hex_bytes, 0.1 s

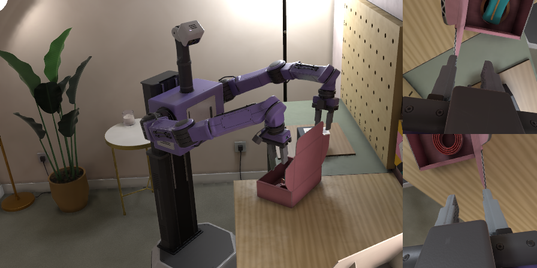R 215 819 1509, 11 98 14, 74 1 -67, 38. L 435 824 1767, -12 98 -13, -76 -1 65, 38. Base. Camera 1063, -4 42 91, 100 8 0

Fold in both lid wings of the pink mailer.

8008008008008008009857FC80280780080080097F800800800
